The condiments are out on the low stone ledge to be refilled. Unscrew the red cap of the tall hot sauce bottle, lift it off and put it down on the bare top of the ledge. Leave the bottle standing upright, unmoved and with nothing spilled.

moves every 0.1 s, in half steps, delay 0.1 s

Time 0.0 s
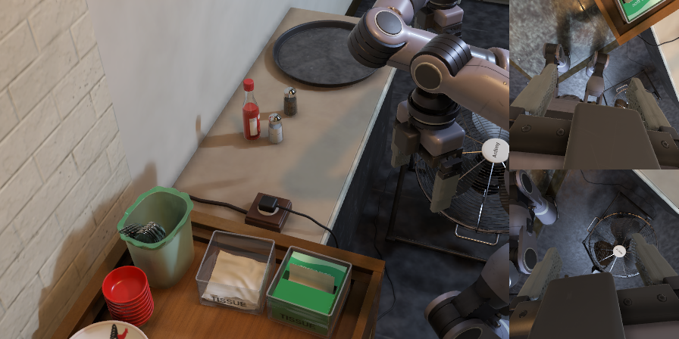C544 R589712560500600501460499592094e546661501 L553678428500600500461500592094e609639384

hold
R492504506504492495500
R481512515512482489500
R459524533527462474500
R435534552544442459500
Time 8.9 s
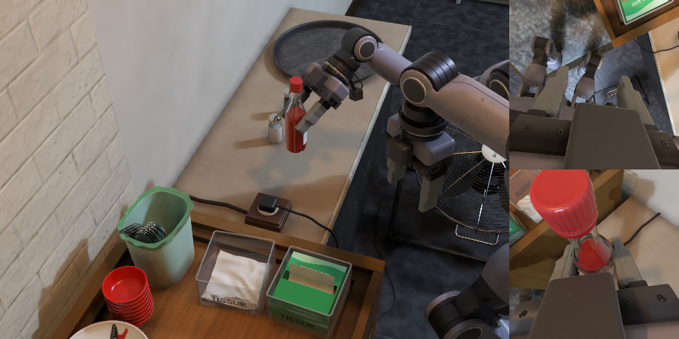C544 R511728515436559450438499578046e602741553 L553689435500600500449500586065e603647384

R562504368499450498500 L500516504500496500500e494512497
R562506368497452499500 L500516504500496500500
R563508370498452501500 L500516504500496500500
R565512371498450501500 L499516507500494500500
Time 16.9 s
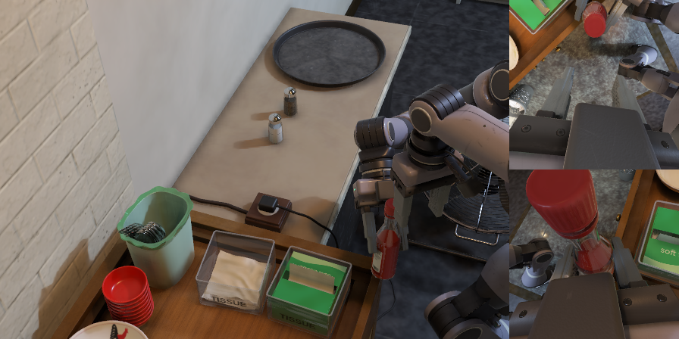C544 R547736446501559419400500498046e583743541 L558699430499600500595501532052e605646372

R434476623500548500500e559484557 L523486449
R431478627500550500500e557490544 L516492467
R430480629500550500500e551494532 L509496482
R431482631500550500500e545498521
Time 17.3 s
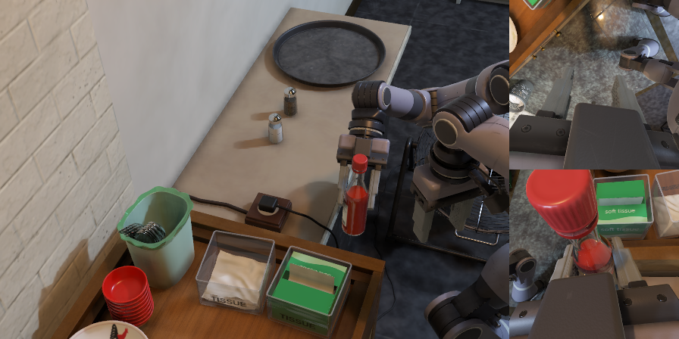C544 R533731472474559423405500532046e595740551 L562697420499600500595501532052e609645364

R432486633500550500500e538500512
R431490636500552500500
R432494637500552500500
R435496638499552498500
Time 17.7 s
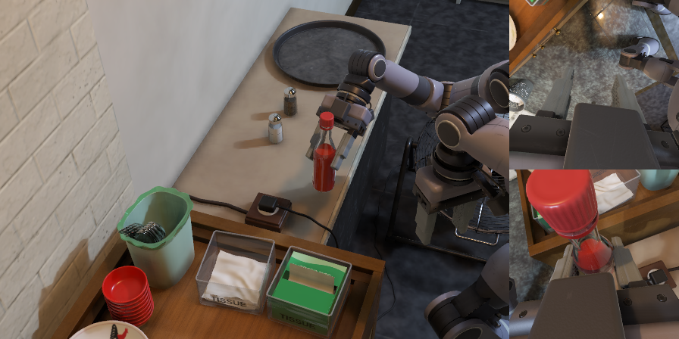C544 R519728499449559437423500563046e601740553 L562696420500600500595500532052e609645364

R438500639499552498500
R438502639500552500500
R439504641500552500500
R440506643500552500500
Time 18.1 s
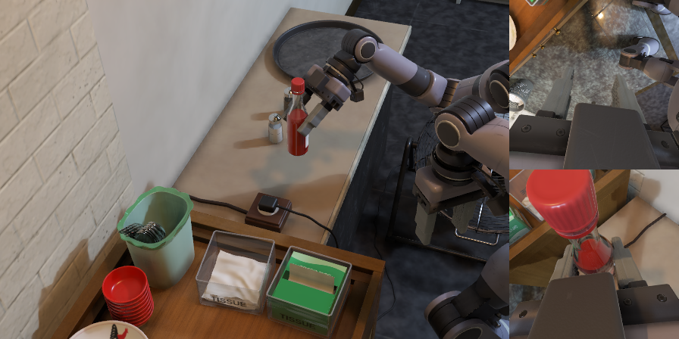C544 R506728528430559459450500587046e602739554 L562696420500600500595500532052e609645364

R441510642500552500500
R443516641500552500500
R445524640500552500500
R447530639501550502500
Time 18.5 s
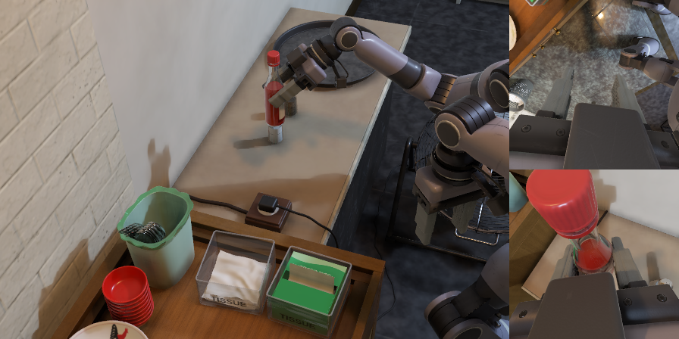C544 R494731557420559487484501599046e598737556 L562696420500600500595500532052e609645364

R451544634500548500500
R454558628500546500500
R463580610500540500500
R471604586502532499500
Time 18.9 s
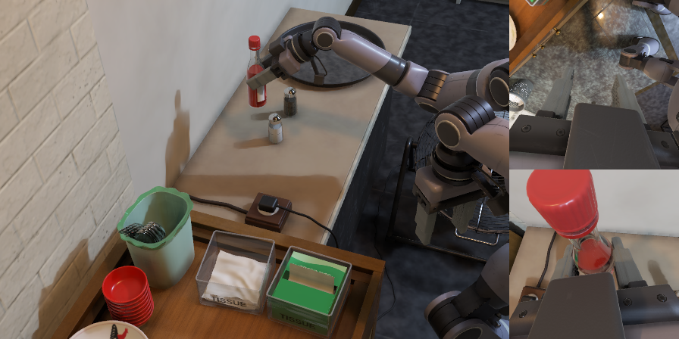C544 R484741584420559513517501599046e591735555 L562696420500600500595500532052e609645364

R482620557502522499500
R491624530500512500500
R497612511500506500500
R498590501
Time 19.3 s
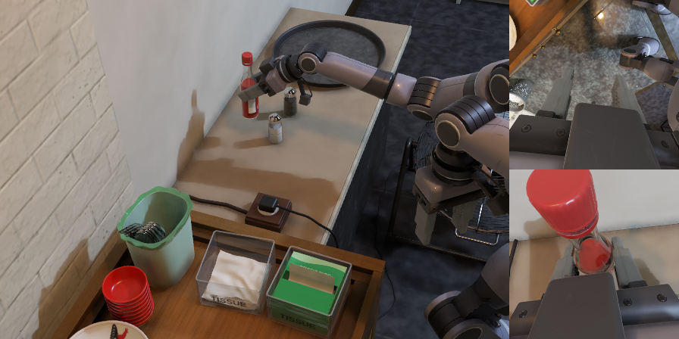C544 R481765595423559524530500595046e588738550 L562696420500600500595500532052e609645364

R499566498
R499544498
R499526498
R501514497
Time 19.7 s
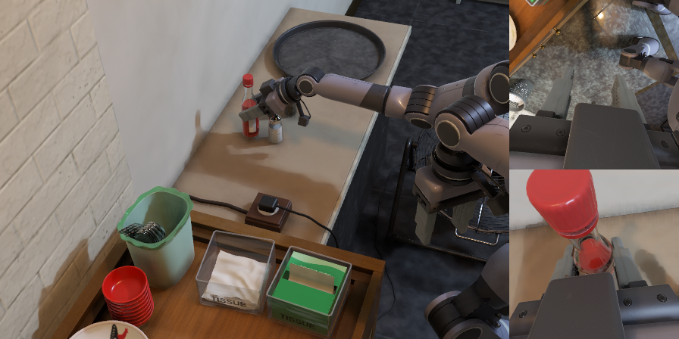C544 R481777595423559525531500595046e587740548 L562696420500600500595500532052e609645364

R501508497
hold
hold
R500502500500500500520
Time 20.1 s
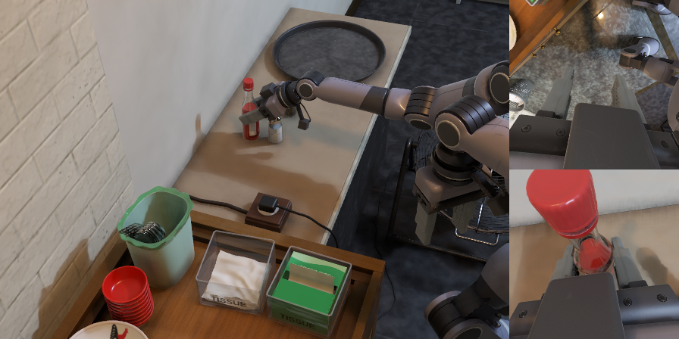C544 R481778595423559525531500595046e586740547 L562696420500600500595500532052e609645364

hold
hold
hold
R500502500
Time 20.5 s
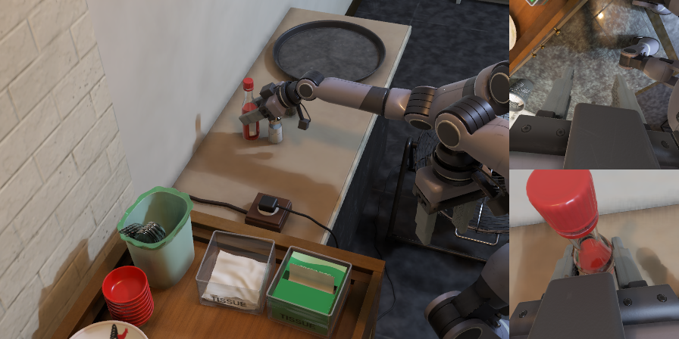C544 R481779595423559525531500595066e586740547 L562696420500600500595500532052e609645364

hold
R500498500
R504488500499502498500
R510474497497504495500
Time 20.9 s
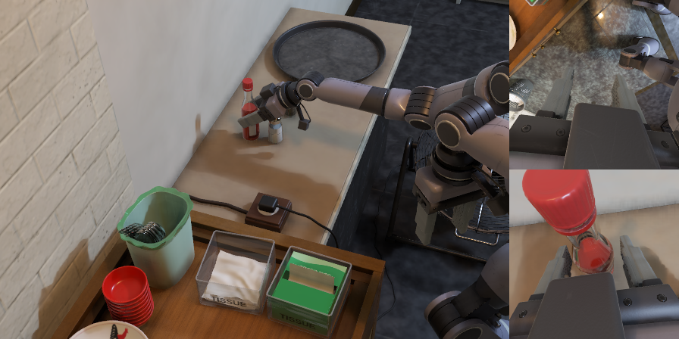C544 R481778595423559525531500595066e587740547 L562696420500600500595500532052e609645364

R516452496493510488500
R518434495490516481500
R514424497487522475500
R508424498486526473500
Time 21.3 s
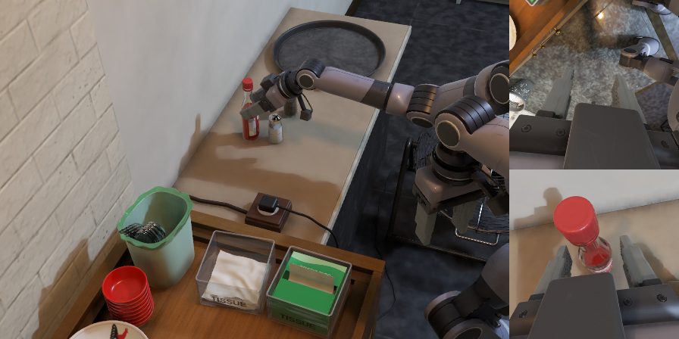C544 R484768594432568528539501592066e586737550 L562696420500600500595500532052e609645364

R500428500485526472500
R491436500485524472500
R488454502488518477500
R491474505494512485500
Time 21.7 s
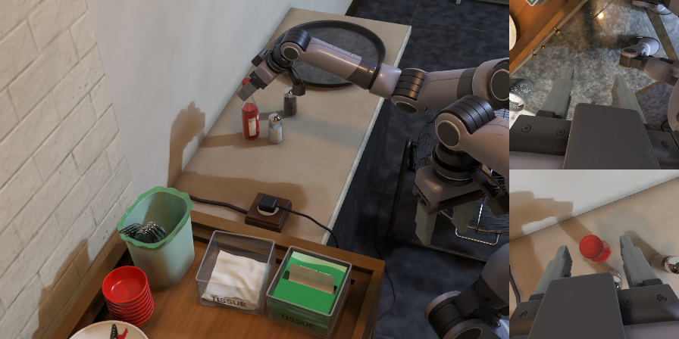C544 R483754594452582531555501584066e574725551 L562696420500600500595500532052e609645364

R495490503496506493500 L500500500
hold
R500498500500500500500
hold
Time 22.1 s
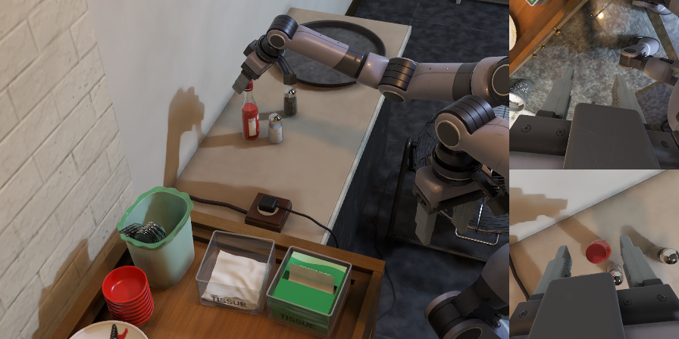C544 R482751594457585531558500581066e571722551 L562696420500600500595500532052e609645364

R500500500500500500479
R501502502
R502502504500500500460
R501502502500500500460
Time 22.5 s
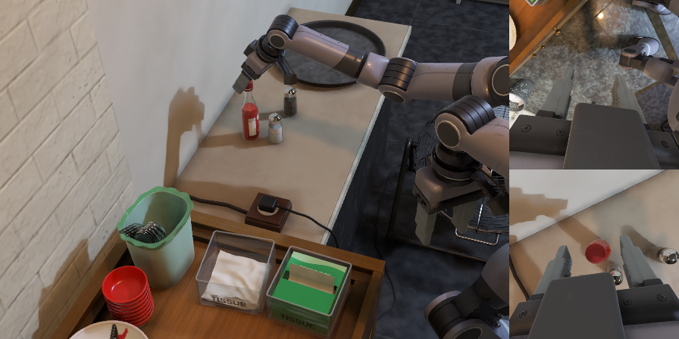C544 R483752595457585531558500581057e571722551 L562696420500600500595500532052e609645364

R500500500500500500460
R500500500500500500473
R500502500
R500510500
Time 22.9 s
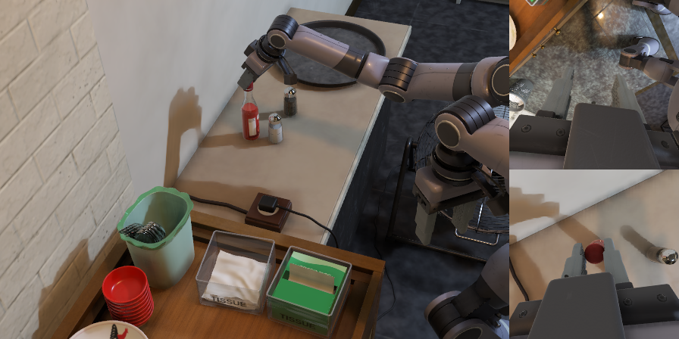C544 R483752595457585531558500581026e571722551 L562696420500600500595500532052e609645364

R500518500500498500500
R500520500500482500500
R499520498500464500500
R499520498499446498500
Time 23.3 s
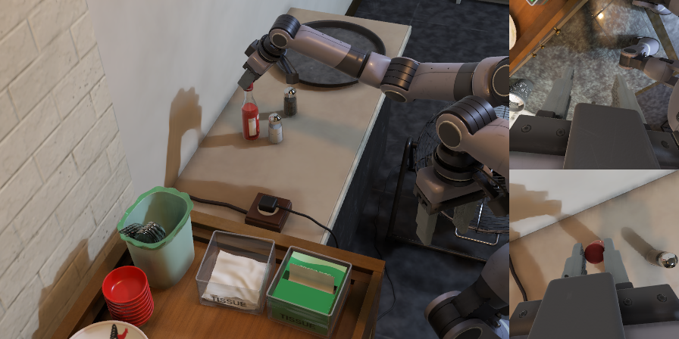C544 R483752595453584526548500588026e573722552 L563696420500600500595500532052e609645364

R500520496499436498500
R500520496499434498500
R500518496501440497500
R501506497501460497500
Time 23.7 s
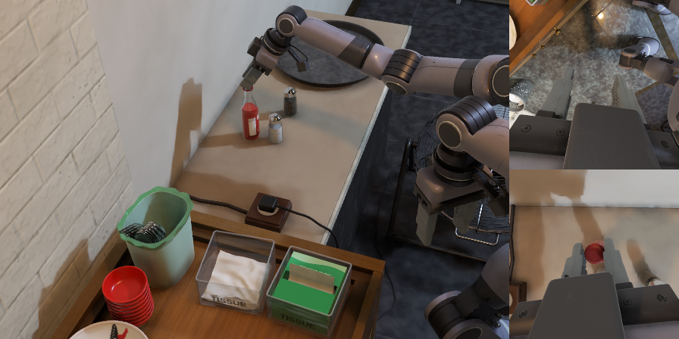C544 R482752594446584504507500600026e572717555 L563696420500600500595500532052e609645364

R501490497
R500472500
R500460500
R500474500
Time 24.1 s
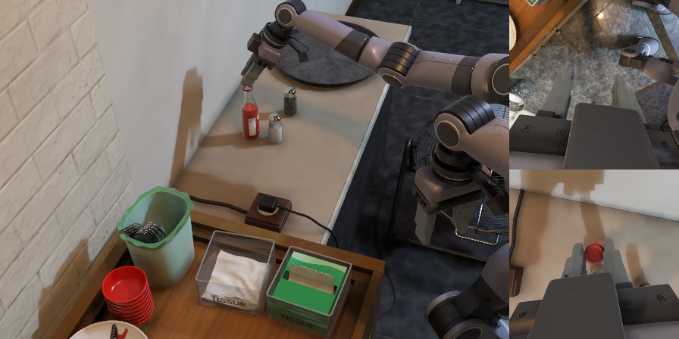C544 R483747594447585500499500600026e571714556 L562696420500600500595500532052e609645364

R500492500
hold
hold
R501496486500502500500
R504494469500506500500
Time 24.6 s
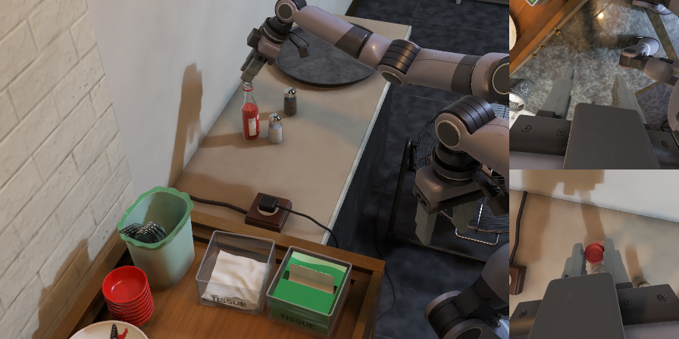C544 R483746594447585500499500600026e572714556 L562696420500600500595500532052e609645364

R506500438500510500500
R508512417500514500500
R510538411500516500500
R509562423497516499500
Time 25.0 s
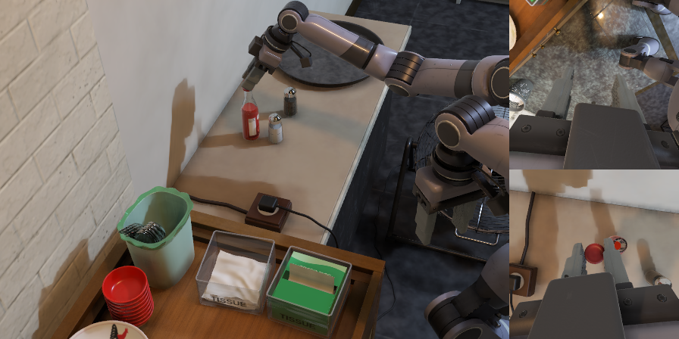C544 R484747580447585505508499600026e578726553 L562696420500600500595500532052e609645364

R507584440497516499500
R504594455500516500500
R504602469500516500500
R502604478500516500500
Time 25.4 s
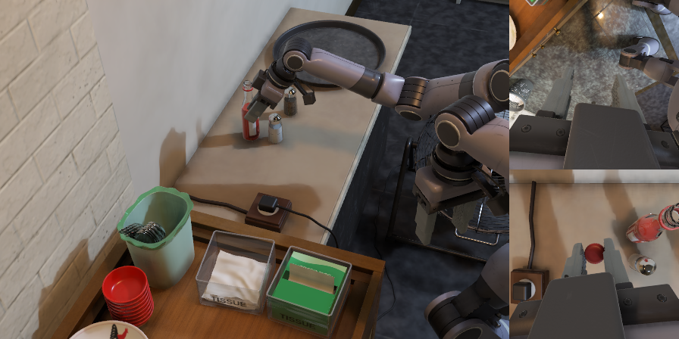C544 R485764568448585510519500598026e582738547 L562696420500600500595500532052e609645364

R502602487500514500500
R503598492500514500500
R501584497500512500500
R501566497500510500500
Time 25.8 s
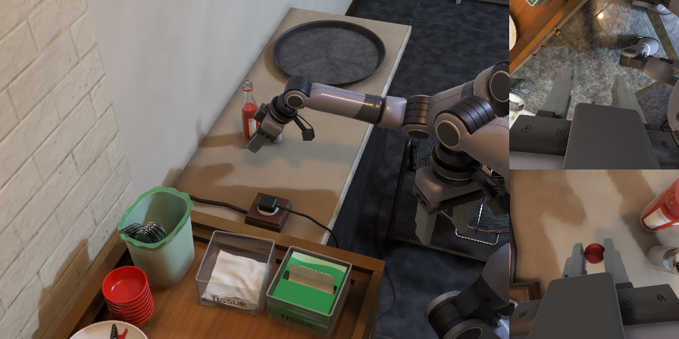C544 R486785566449585515529500596026e583744540 L562696420500600500595500532052e609645364

R500542500500506500500
R500526500500504500500
R499516498
R500514500
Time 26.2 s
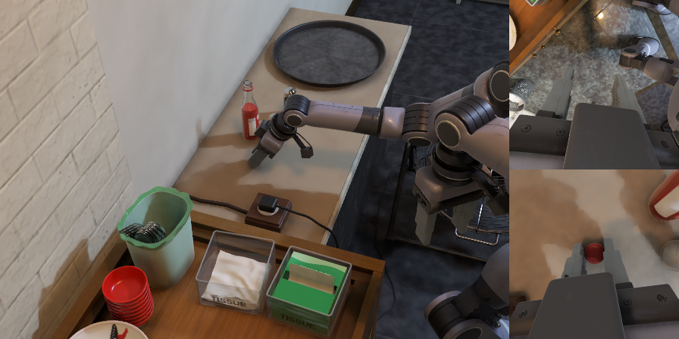C544 R486794566450585518533500594026e583745538 L562696420500600500595500532052e609645364

R500508500
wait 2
R502502499
R502500499499500498529
hold
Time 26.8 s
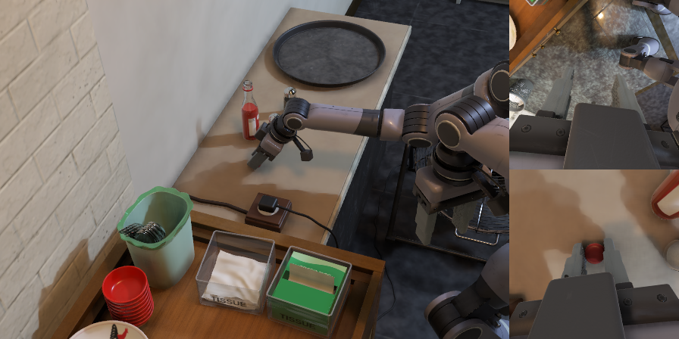C544 R485794566450585518533500594026e583745538 L562696420500600500595500532052e609645364

hold
hold
hold
hold
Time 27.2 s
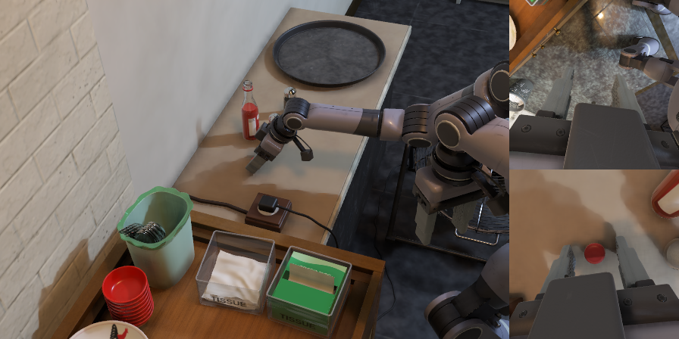C544 R486795566450585518533500594055e583745538 L562696420500600500595500532052e609645364

R498498501
R500488500
R500476500
R502452499
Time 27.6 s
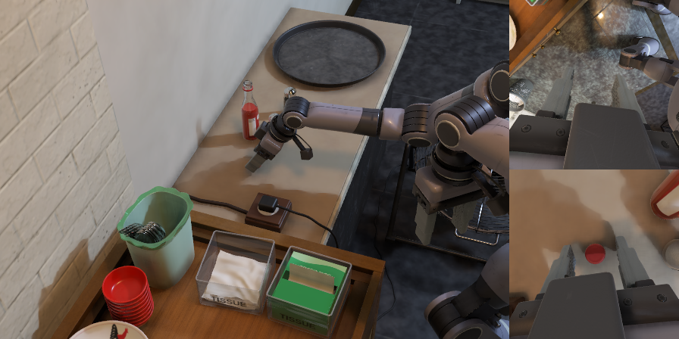C544 R486792566450585518533500594055e583745539 L562696420500600500595500532052e609645364

R501430497
R501410493
R502400490
R503400485
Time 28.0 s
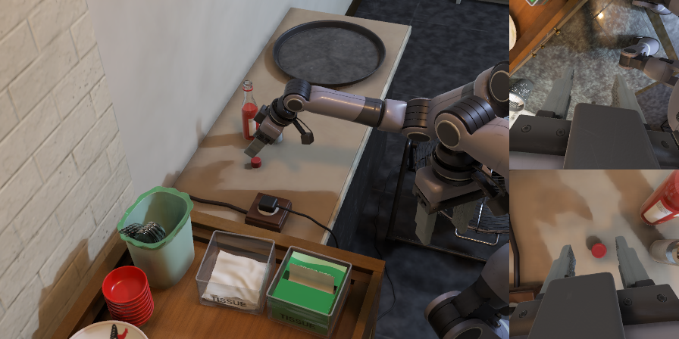C544 R486775564450585518534500594055e583742542 L562696420500600500595500532052e609645364

R504408482
R502434483
R501458488
R502484495500500500500
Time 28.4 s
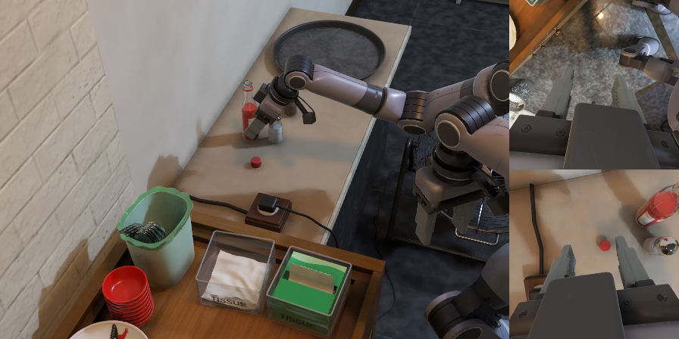C544 R486760561450585518534500594055e581739544 L562696420500600500595500532052e609645364

R501494497
hold
hold
hold
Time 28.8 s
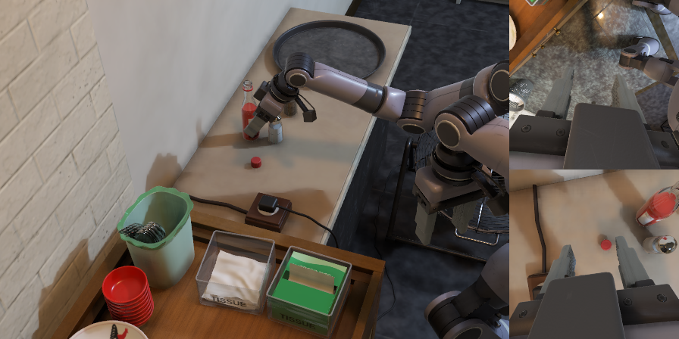C544 R487759561450585518534500594055e581739544 L562696420500600500595500532052e609645364

hold
hold
hold
hold
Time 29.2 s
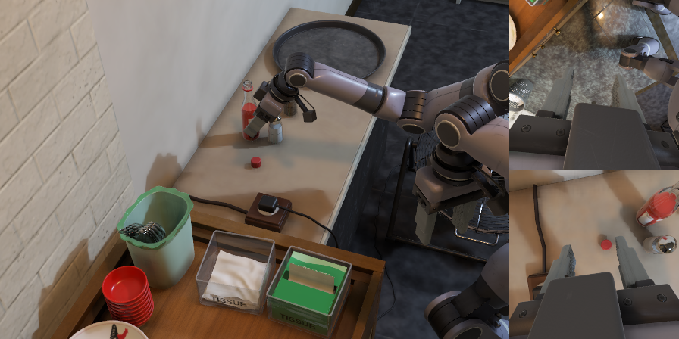C544 R487759561450585518534500594055e581739544 L562696420500600500595500532052e609645364

hold
hold
hold
hold
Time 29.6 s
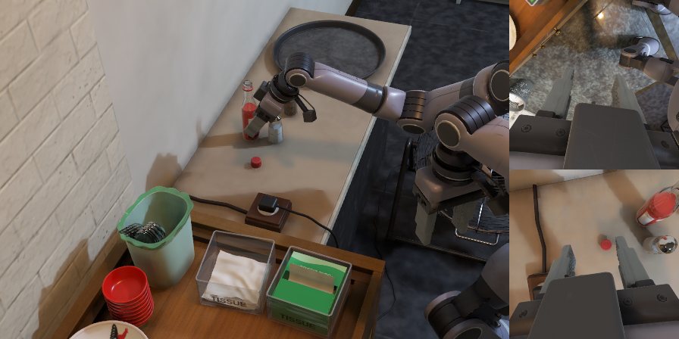C544 R487759561450585518534500594055e581739544 L562696420500600500595500532052e609645364

done
